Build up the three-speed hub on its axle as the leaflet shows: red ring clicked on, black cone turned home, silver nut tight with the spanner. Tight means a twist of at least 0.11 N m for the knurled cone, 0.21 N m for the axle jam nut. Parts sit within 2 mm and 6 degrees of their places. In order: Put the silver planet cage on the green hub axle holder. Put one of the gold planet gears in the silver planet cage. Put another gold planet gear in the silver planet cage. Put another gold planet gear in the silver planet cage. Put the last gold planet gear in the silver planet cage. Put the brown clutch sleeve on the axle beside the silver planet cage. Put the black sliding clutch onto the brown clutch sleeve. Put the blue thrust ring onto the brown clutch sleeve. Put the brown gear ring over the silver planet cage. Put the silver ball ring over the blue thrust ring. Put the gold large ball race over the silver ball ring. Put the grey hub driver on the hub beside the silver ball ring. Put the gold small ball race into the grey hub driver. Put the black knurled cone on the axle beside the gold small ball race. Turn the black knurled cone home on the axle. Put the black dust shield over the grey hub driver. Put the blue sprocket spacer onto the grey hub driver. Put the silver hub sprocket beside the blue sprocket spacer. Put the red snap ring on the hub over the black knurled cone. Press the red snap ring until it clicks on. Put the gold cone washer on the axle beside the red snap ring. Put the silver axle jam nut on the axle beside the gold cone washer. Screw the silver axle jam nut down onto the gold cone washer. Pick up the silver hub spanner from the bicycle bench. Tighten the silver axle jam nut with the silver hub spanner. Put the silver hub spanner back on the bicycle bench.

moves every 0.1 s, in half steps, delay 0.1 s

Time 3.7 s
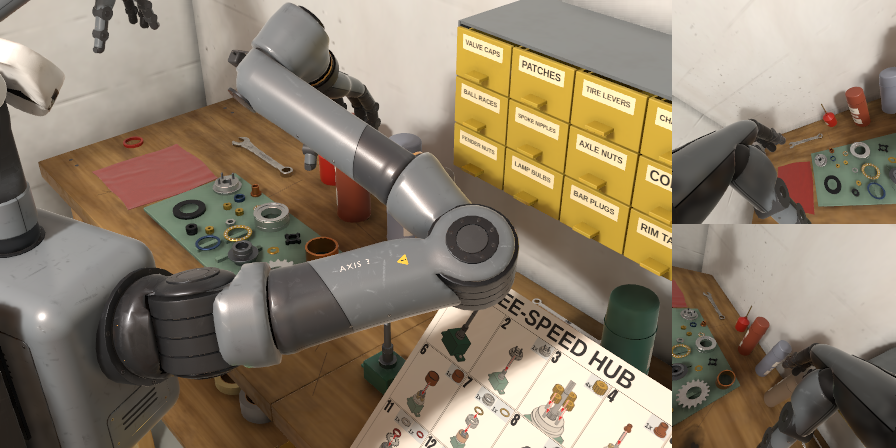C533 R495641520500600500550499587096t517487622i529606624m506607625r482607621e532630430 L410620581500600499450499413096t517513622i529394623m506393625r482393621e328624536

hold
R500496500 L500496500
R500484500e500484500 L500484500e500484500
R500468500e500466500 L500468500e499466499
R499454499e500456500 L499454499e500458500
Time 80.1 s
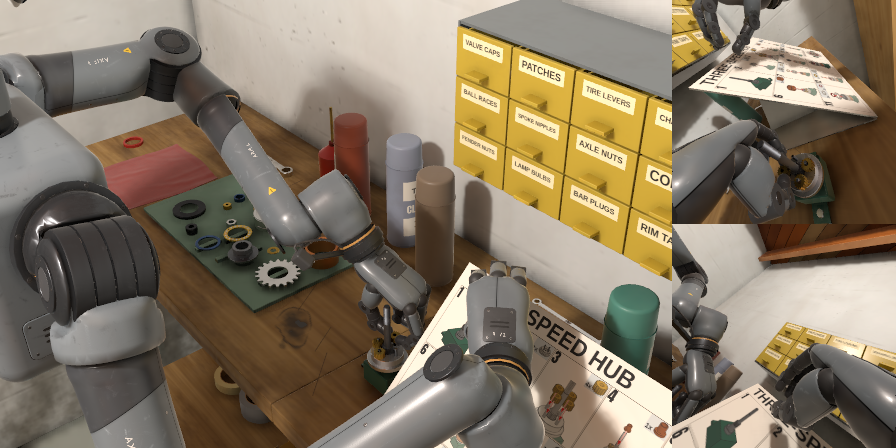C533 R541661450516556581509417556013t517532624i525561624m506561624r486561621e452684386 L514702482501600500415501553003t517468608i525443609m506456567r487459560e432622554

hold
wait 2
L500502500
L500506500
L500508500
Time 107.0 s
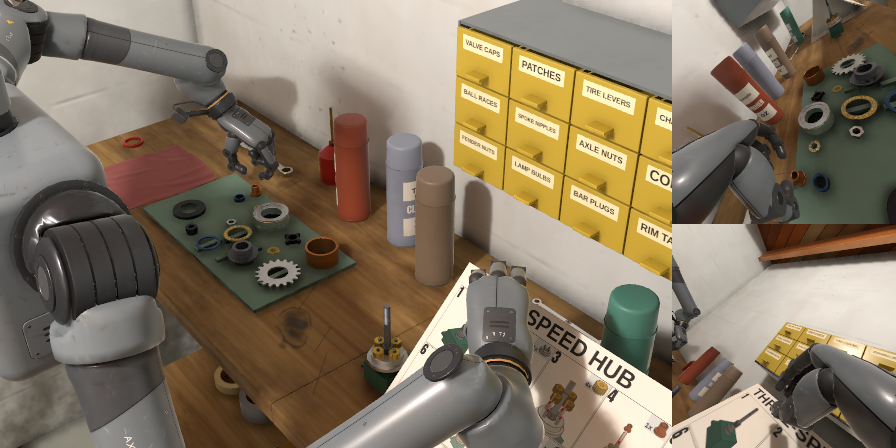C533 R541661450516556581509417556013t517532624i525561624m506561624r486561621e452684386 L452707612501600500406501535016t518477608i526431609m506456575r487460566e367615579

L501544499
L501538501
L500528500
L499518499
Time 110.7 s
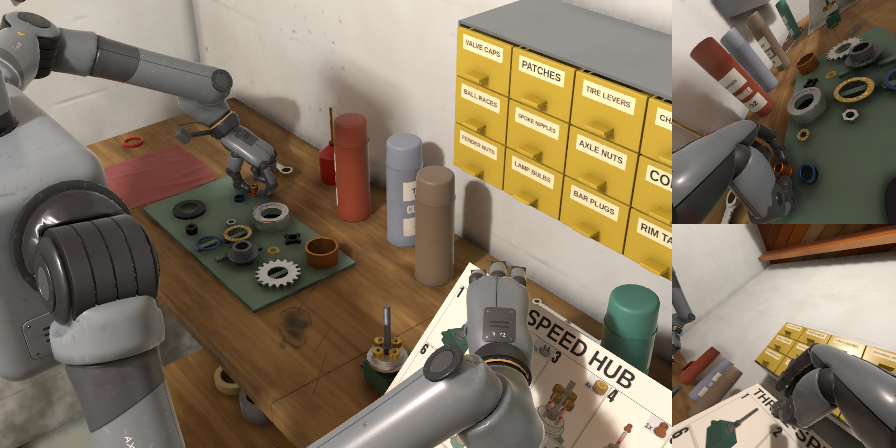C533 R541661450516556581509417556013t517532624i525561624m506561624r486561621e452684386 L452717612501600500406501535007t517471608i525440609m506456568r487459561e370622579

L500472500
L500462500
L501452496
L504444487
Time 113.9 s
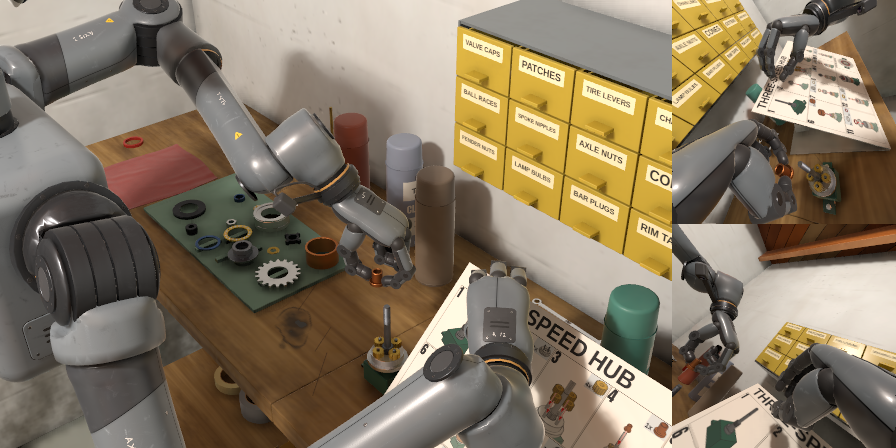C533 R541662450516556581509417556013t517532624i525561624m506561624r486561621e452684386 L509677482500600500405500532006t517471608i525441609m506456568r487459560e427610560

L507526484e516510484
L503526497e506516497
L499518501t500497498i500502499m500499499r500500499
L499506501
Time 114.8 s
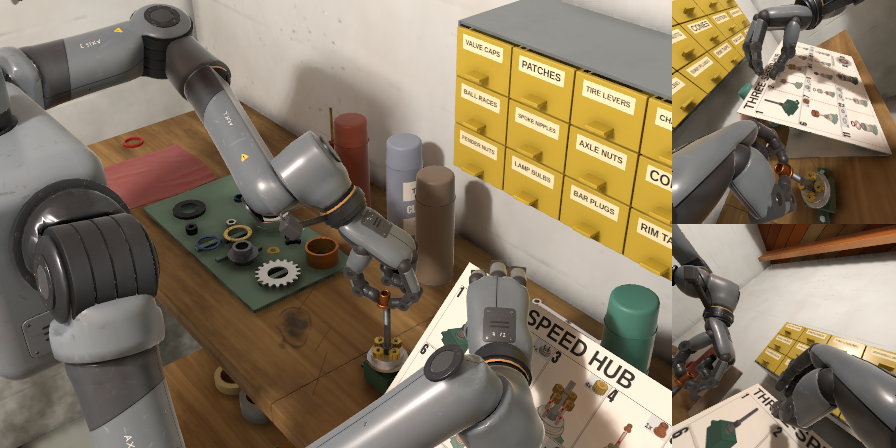C533 R541661450516556581509417555013t517532624i525561624m506561624r486561621e452684386 L510683479500600500405500532006t517471607i525440609m506455567r487459560e430614556

L503506500
L500506500
L499506499
L500506500
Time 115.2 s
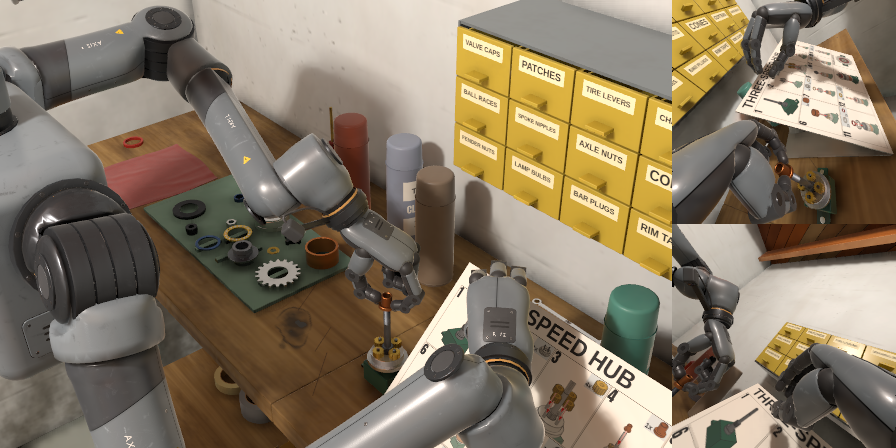C533 R541662450516556581509417556013t517532624i525561624m506561624r486561621e452684386 L511684479500600500405500532006t517470607i525440609m506455567r487459560e431615556

hold
hold
hold
L499514499
L499528499
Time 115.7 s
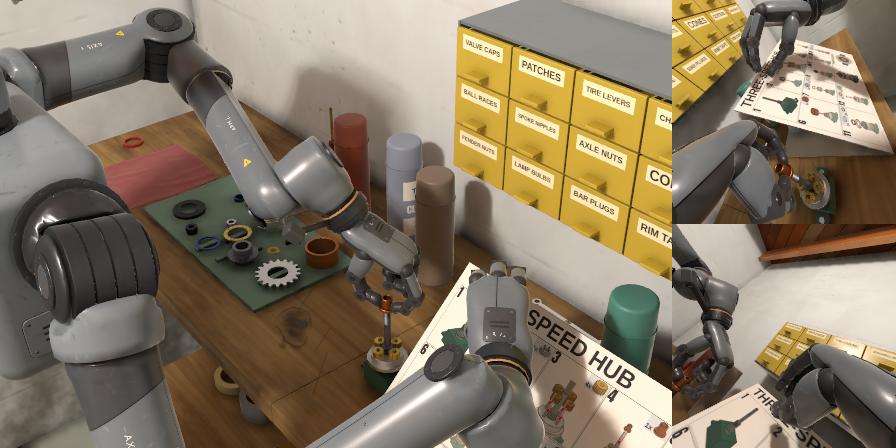C533 R541662450516556581509417556013t517532624i525561624m506561624r486561621e452684386 L511685479500600500405500532006t517470607i525440609m506455567r487459560e431615555

L500532500
L499534501
L499534501
L500532500
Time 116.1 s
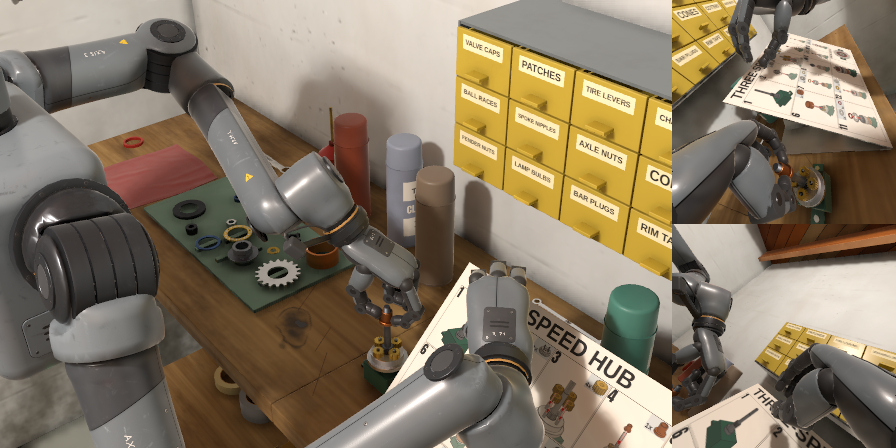C533 R541662450516556581509417556013t517532624i525561624m506561624r486561621e452684386 L511692479500600500405500532006t517470607i525440609m506455567r487459560e431620555

L500532500t500499500i500504498e501518496
L500530500e500516497
L500524500e499514499
L500514500e501508499
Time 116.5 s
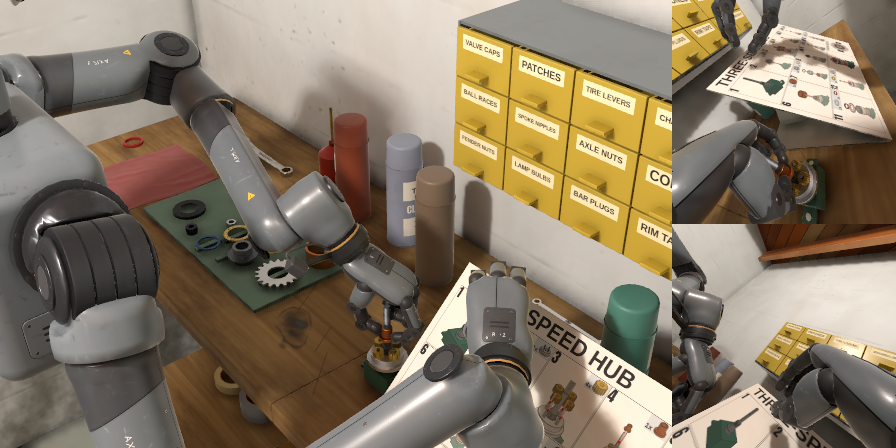C533 R541662450516556581509417556013t517532624i525561624m506561624r486561621e452684386 L511699479500600500405500532007t517471608i525440609m506455567r487459560e431624554

L499506501
hold
Lt500498499
hold
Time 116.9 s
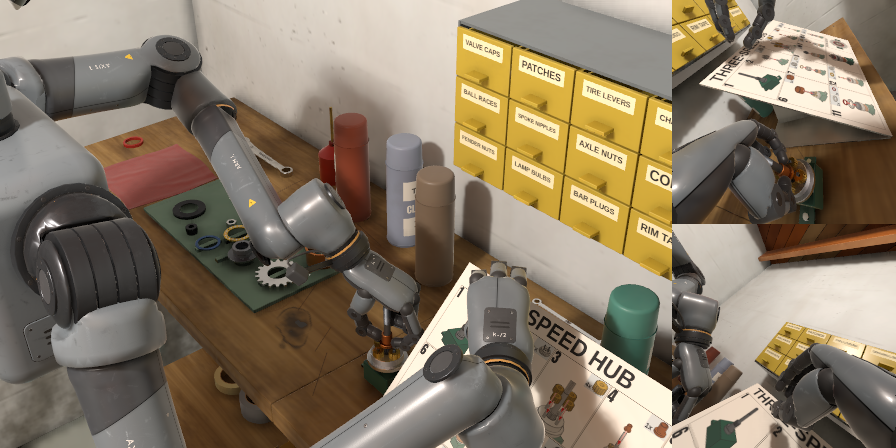C533 R541662450516556581509417555013t517532624i525561624m506561624r486561621e452685386 L511701479500600500405500532007t517471608i525441609m506455567r487459560e431626554

hold
hold
Lt500499499i500502499
Lt501500500i500501500
Lt500501500i500499500
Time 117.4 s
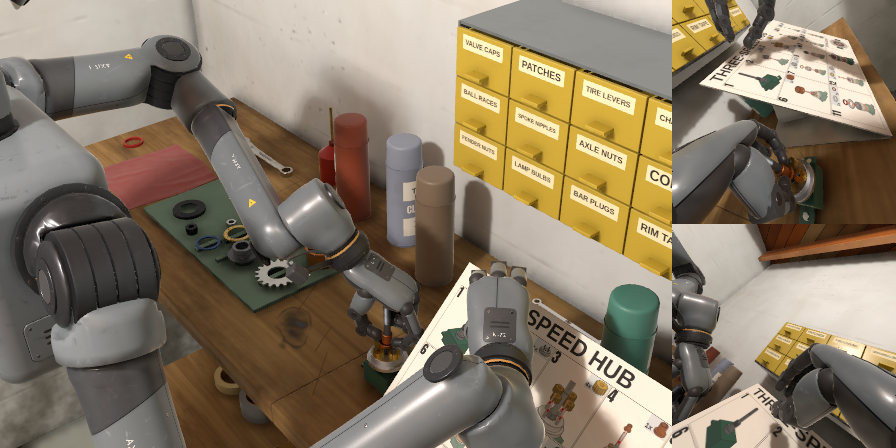C533 R541662450516556581509417555013t517532624i525561624m506561624r486561621e452685386 L511701479500600500405500532007t517471608i525440609m506455567r487459560e431625554

L500500500t500502500i500498500
Lt499503500i500497500
Lt500505500i501493500m500500502r500500502
Lt500502500m500501505r500501504
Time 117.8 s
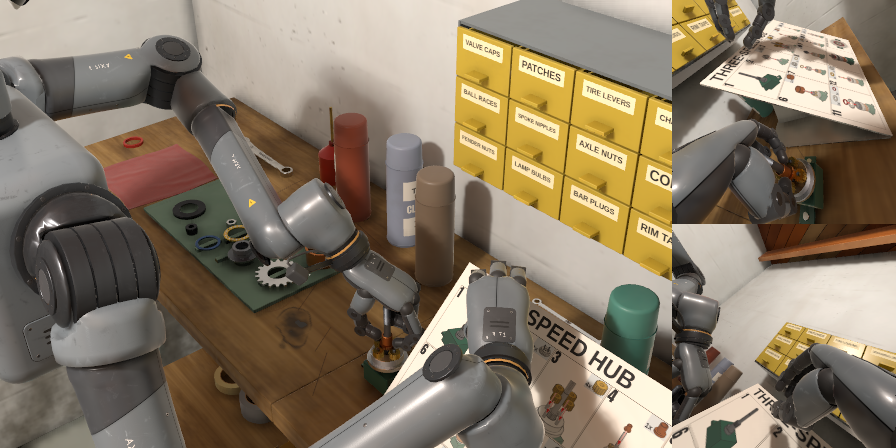C533 R541661450516556581509417556013t517532624i525561624m506561624r486561621e452685386 L511701479500600500405500532010t517473608i525438609m506455567r487459560e431626554

Lm500500505r500501505
Lm500500505r500501505
hold
Lm500500502
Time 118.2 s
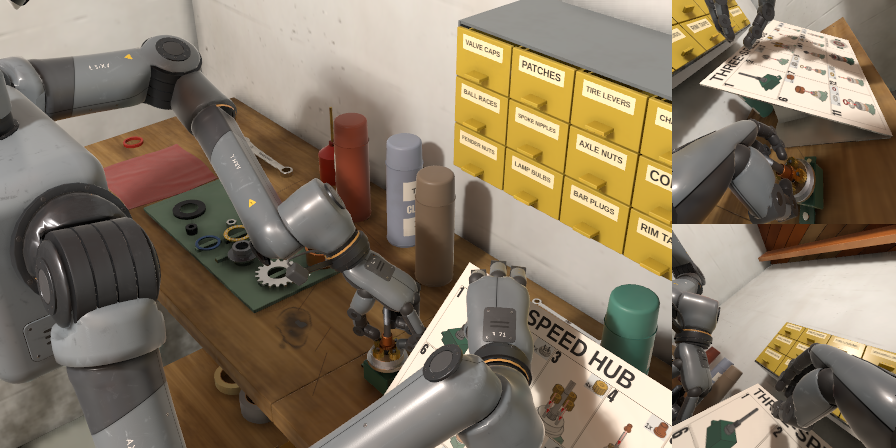C533 R541661450516556581509417555013t517532624i525561624m506561624r486561621e452685386 L511701479500600500405500532014t517475608i526433609m506456573r487460565e431626554

Lm500500501
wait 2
L499476499m500500501
L499452499
L499438501
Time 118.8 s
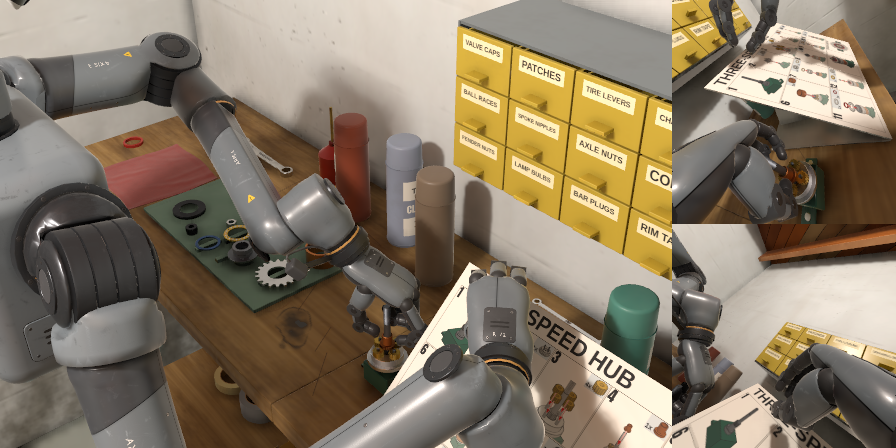C533 R541662450516556581509417556013t517532624i525561624m506561624r486561621e452685386 L511697479500600500405500532014t517475608i526433609m506456575r487460566e431624554

L499432501
L500428500e497450506
L500430500t500502500i500498500e497448503
L496438507500498500500e492454506
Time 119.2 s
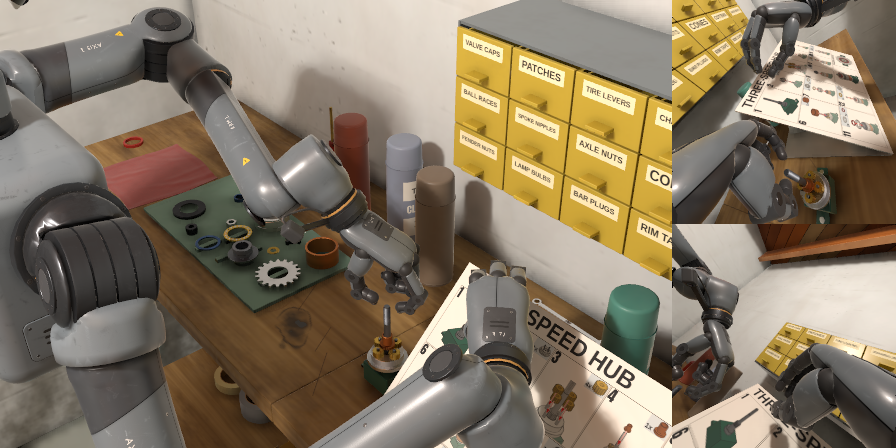C533 R541661450516556581509417555013t517532624i525561624m506561624r486561621e452685386 L511682479501600500405501532014t517475608i526433609m506456575r487460566e431615556

Re500500500 L489450523500496500500e480466517
L477470545500492500500
L469488568500486500500
L459504586500482500500
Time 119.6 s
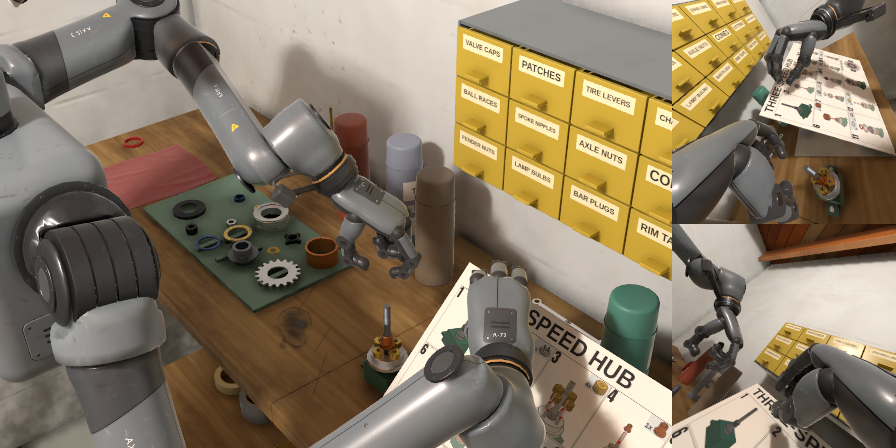C533 R541662450516556581509417555013t517532624i525561624m506561624r486561621e452684386 L508673486501600500404501527017t517477608i526431609m506456575r487460566e426608560

L456508592500482500500e431496547
L456518592500482503500
L458524591500480503500
L458530591500480500500
